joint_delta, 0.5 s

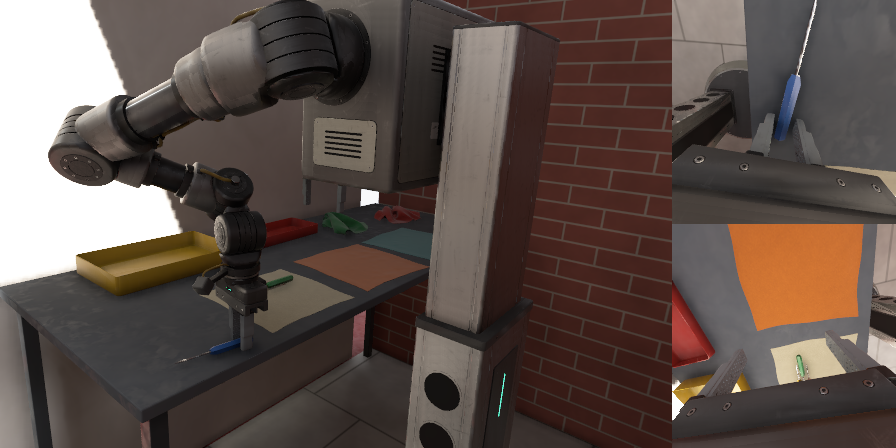R joints 101 32 -117 123 -67 -4 89, 429 -222 183, 0 0 -100, -100 0 0, 110. L joints 69 23 -128 132 -66 -45 96, 243 210 13, 0 0 -100, 99 -16 0, 27. Torso joints 804. Base. Camera -392 718 448, 62 -75 -25, -76 -64 4

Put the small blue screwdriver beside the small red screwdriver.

L500500500500500500500492 B500500500
